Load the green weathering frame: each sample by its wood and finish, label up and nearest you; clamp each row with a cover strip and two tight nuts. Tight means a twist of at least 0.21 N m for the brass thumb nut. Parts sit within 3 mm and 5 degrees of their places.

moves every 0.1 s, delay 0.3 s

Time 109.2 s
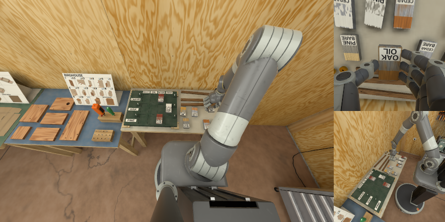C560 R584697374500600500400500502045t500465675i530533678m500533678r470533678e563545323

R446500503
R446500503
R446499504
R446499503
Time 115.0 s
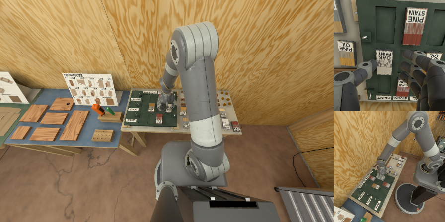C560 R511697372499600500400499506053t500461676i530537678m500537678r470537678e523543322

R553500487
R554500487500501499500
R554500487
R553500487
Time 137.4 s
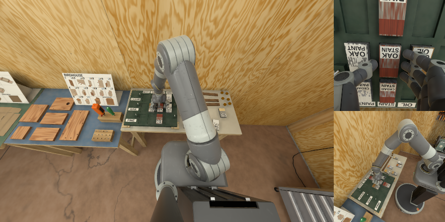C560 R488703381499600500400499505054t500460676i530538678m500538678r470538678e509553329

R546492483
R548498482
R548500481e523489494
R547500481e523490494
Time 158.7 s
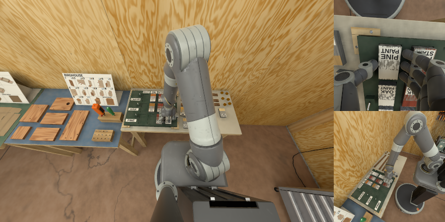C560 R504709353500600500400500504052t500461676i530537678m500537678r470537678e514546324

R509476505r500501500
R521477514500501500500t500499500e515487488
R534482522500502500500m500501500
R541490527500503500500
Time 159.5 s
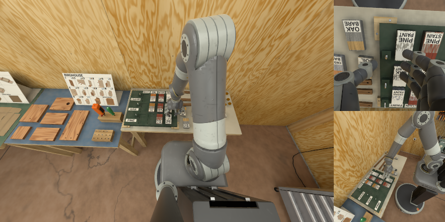C560 R523697365499600500400499507054t500460676i530537678m500537678r470537678e528540320

R521517513500503500500
R510516507500502500500
R502511502501502500500
R499506499
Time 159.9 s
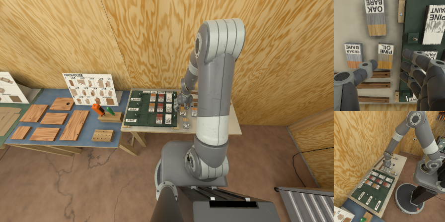C560 R538702374500600499401500513054t500460676i530537678m500538678r470537678e536545328

hold
hold
hold
R500505500
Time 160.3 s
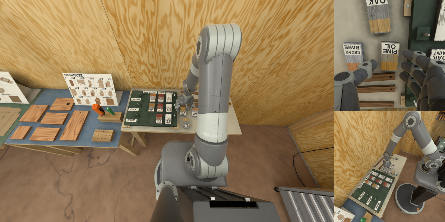C560 R538705375500600500401500514054t500460676i530537678m500538678r470537678e536548330

R500511500
R500515500
R500515499
R500512499
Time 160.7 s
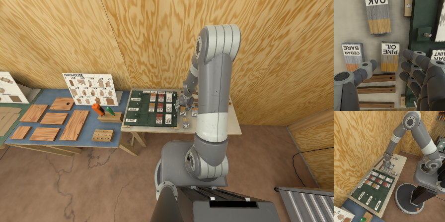C560 R538707375500600500401500514054t500460676i530537678m500538678r470537678e536549332

R500509499
R502506500
R503505500
R504504499
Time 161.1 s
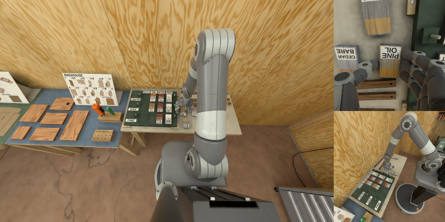C560 R538713375500600500401500514054t500460676i530537678m500538678r470537678e537553335

R503503499
R502502500
hold
hold
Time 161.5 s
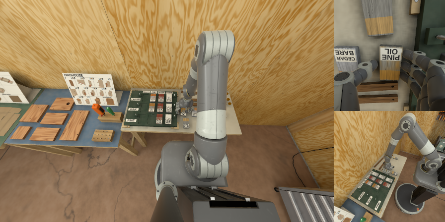C560 R539715374500600500401499514054t500460676i530537678m500538678r470537678e538554337

hold
Rt500505500i500495500m500495500r500495500
hold
Rt500505500m500495500
Rt500505499m500498500
Rt500514496i500494498m500494498r500494498
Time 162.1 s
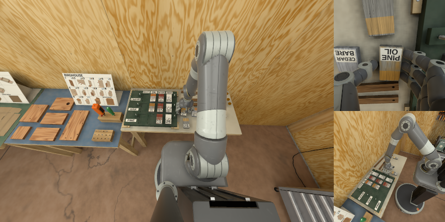C560 R540715374500600500401500514048t500463676i530534678m500535678r470535678e538554337

Rt500522493i500489497m500490497r500489497
R500498500t500520494i500490497r500490497
R500494500i500489498m500490498r500490498
R500487500t500518495i500490498
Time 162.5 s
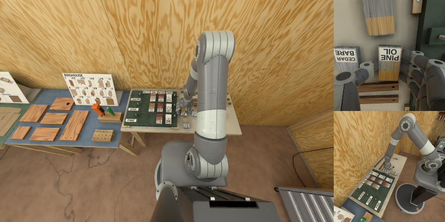C560 R540715374500600500401500514045t500465675i530533678m500533678r470533678e538554337

R500480499m500491498
R495472498t500517495r500491498
R486466496t500517496i500491498e485478475
R474470493499499499500t500516496e478480475
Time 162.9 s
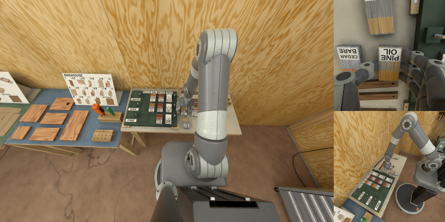C560 R540708374500600501401499514045t500465675i530533678m500533678r470533678e538550333

R461481489e476487480
R453491487500499500500e474492485
R451496486500498500500e472496489
R451499486499498500500e473499491
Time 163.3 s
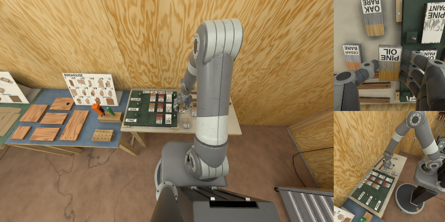C560 R529697372500600500401500514045t500465675i530533678m500533678r470533678e530542323

R451500486499498500500e473501491
R451500486
R451500486500498501500
R451500486
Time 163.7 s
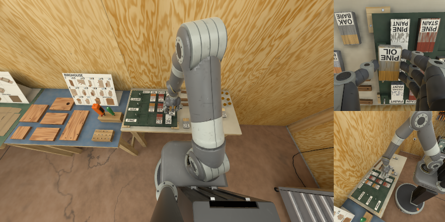C560 R504696365500600500401501511045t500465675i530533678m500533678r470533678e517541318

R451500487500499501500
R452502487500498500500
R454505486500498500500t500515496m500492498r500492498
R461510489500498501500
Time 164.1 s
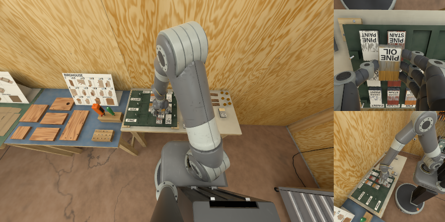C560 R485696360500600500400500509045t500465675i530533678m500533678r470533678e506542314

R474516493
R486518496500499501500
R494514498
R499508499500499500500
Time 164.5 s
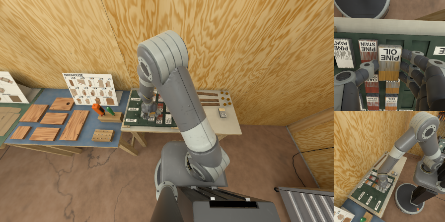C560 R468702355500600500400500506045t500465675i530533678m500533678r470533677e496547313

hold
hold
hold
R501500500
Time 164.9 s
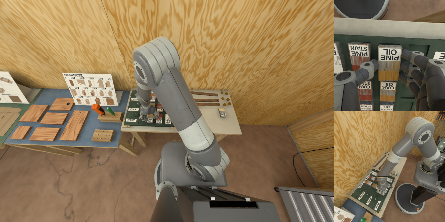C560 R467705355500600500400500505045t500465675i530533678m500533678r470533677e494550315

hold
hold
R500502501
R499504501
R499505500
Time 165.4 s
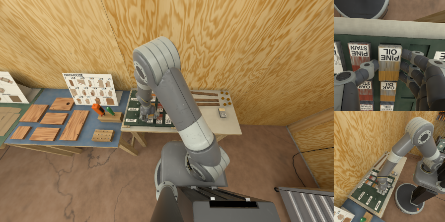C560 R467705355500600500400500505045t500465675i530533678m500533678r470533677e494550315

R500506500
R501505500
R501505500
R500504500
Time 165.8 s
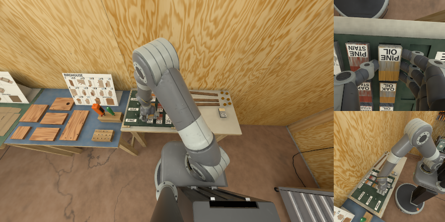C560 R467708355500600500400500505045t500465675i530533678m500533678r470533677e493551317

hold
R500501500
hold
hold
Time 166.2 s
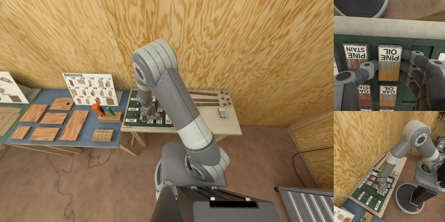C560 R467709355500600500400500505045t500465675i530533678m500533678r470533677e493553318

Rt500508498i500496499m500496499r500496499
Rt500499500i500499500m500499500r500499500
Rt500498500i500502500m500501500r500501500
Rt500498500i500503500m500503500r500503500
Rt500498500
Rt500499500
R500500500t500499500i500502500m500502500r500502500
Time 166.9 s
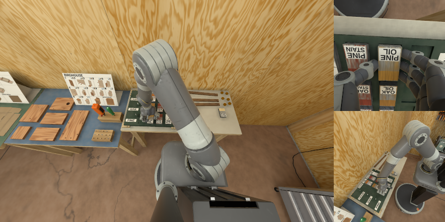C560 R467709355500600500400500505048t500463675i530534678m500534678r470534677e493552318

Rt500499500
R500497500
R500493500
R502485500e502490490
R506477501t500499500e507484486
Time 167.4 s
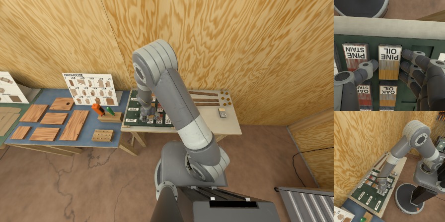C560 R467709355500600500400500505052t500462675i530537678m500537678r470537677e493552317

R517475502500503500500e516482489
R533479504500507500500
R546486505500511500500r500500501
R551493505500514500500
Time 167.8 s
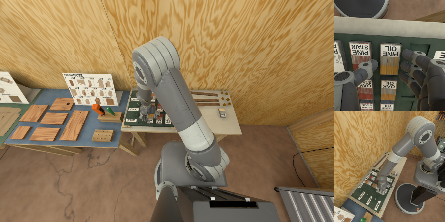C560 R471700356500600500400500507053t500461675i530537678m500537678r470537677e497546313

R553498505500518500500
R554500506499523499500
R554501506499527499500
R553500506500530500500
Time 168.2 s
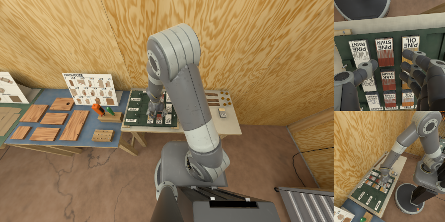C560 R489696357499600501403499524053t500461675i530537678m500537678r470537678e508540313

R554500506500532500500
R554500506500533499500
R554500506500533499500e513501506
R553500506500532500500
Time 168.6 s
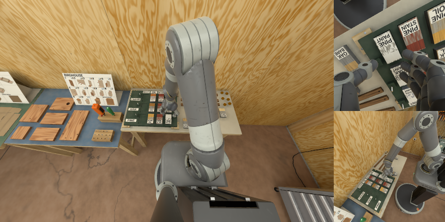C560 R513697360499600500422499562053t500461675i530537678m500537678r470537678e518539316

R553500505500532500500
R554500505500533499500
R554500506500533499500
R553500506500532500500
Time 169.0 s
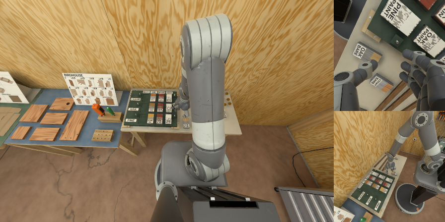C560 R540697362499600500468500595053t500461675i530537678m500537678r470537678e526539319

R553500506500532500500
R554500506500533499500e511510514
R553500505500533499500e510512516
R553500506500532500500e513513516
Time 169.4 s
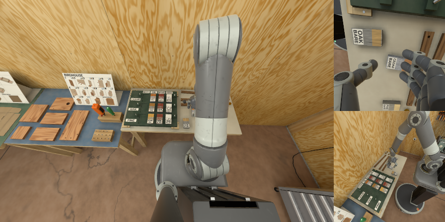C560 R560697364499600500512500599053t500461675i530537678m500537678r470537678e534542324

R554500506500532500500
R554500506500533499500
R553500505500533499500
R553500505500532499500
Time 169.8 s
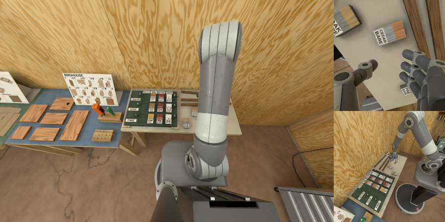C560 R584697366499600500559501581053t500461675i530537678m500537678r470537678e540549331

R553501506501530500500
R551504506501528500500
R543509504500524499500
R530515503500520499500
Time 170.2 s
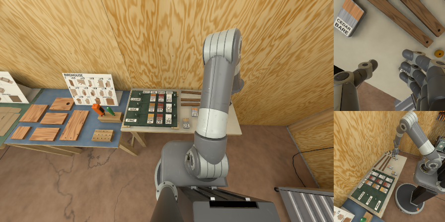C560 R611697369499600500593501537053t500461675i530537678m500537678r470537678e548558339

R517517502501516499500
R507514501501512499500
R501508500501507499500
R499503500
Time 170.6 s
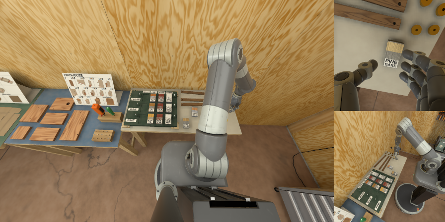C560 R624702370499600499600501508053t500461675i530537678m500537678r470537678e555568345

R499501500500501500500
R500500500500500500500
hold
R500502500
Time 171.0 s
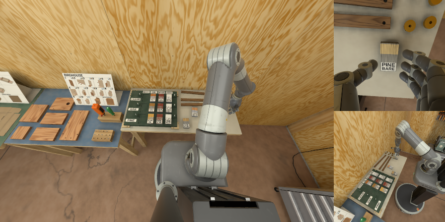C560 R625705370500600500600500499053t500461675i530537678m500537678r470537678e555570346

R500506500e499506504
R499512500
R499516499
R500516499
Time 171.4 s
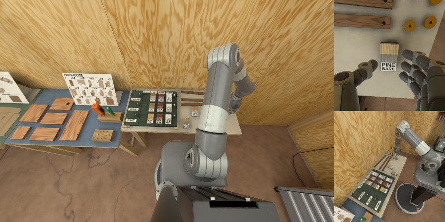C560 R626705370500600500600500499053t500461675i530537678m500537678r470537678e555571347

R500514499
R499510500
R499507500
R500504499
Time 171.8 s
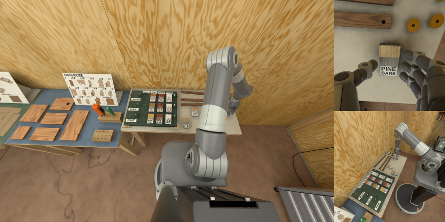C560 R625712370500600500600500499053t500461675i530537678m500537678r470537678e557576349

hold
hold
hold
Rt500504501i500496501m500496501r500495500
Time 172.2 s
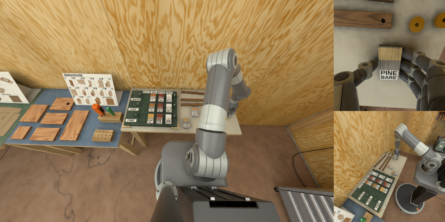C560 R625715370500600500600500499053t500461675i530537678m500537678r470537678e557577349

hold
Rt500504500i500496500m500496500
Rt500505499r500497499
Rt500514496i500494498m500494498r500493498
Rt500521493i500490497m500491497r500489497
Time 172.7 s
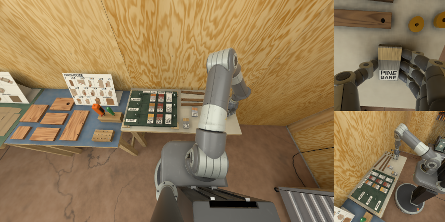C560 R625715370500600500600500499047t500463676i530534678m500534678r470534678e557577349

R500498500t500518495i500491498m500492498r500491498
R500494500i500490498m500491498r500490498
R500487500i500491498
R499478500t500516496
R493470500
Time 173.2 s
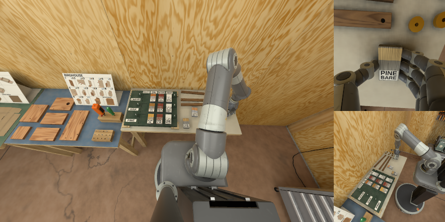C560 R625714370500600500600500499045t500465675i530533678m500533678r470533678e557576349

R483465498t500515496m500492499
R469470497
R456482496r500491498
R448492495e461483489
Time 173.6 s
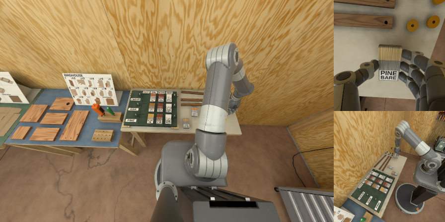C560 R622702369500600501600500499045t500465675i530533678m500533678r470533678e551567345

R446497495
R445500495499501500500
R446500495t500514496i500492498
R446500495m500493498
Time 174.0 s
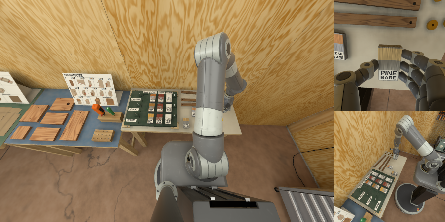C560 R600696368501600501600499499045t500465675i530533678m500533678r470533678e536558339

R446500495
R446500495
R447500495
R446500495e467495480
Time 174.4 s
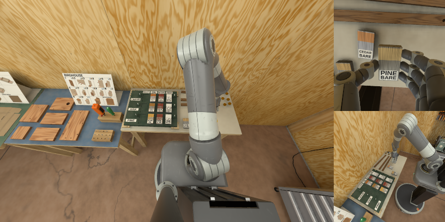C560 R573697366501600500600499498045t500465675i530533678m500533678r470533678e520553333

R446500495e466497480
R446500495500501501500e469497478
R446500495e471498477
R446500495
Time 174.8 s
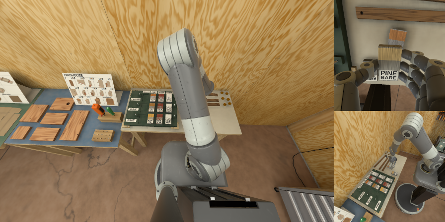C560 R552697364501600500600499498045t500465675i530533678m500533678r470533678e505550324

R446500495
R446500495
R446500495
R446500495
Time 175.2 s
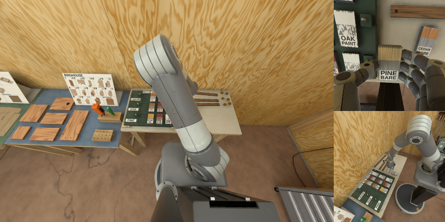C560 R526697362501600500600499497045t500465675i530533678m500533678r470533678e492549313

R446500495
R447500496e475508475
R447500495500501500500
R446500495
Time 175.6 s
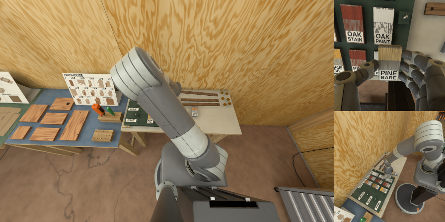C560 R501697360500600500600500497045t500465675i530533678m500533678r470533678e481551302

R446500495
R447500495500500501500
R446500495
R447501495
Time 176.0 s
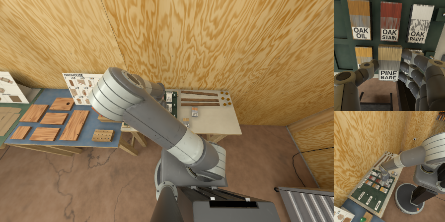C560 R481697358501600500600499496045t500465675i530533678m500533678r470533678e470556291

R449505495
R458510496
R471516498e486520496
R483518499500501501500
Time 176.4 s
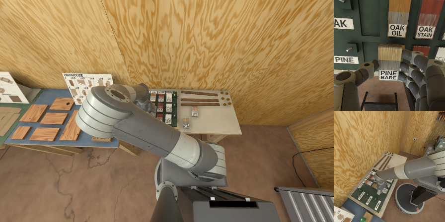C560 R457698356501600500600499496045t500465675i530533678m500533678r470533678e463562283

R494515500
R500509500
hold
hold
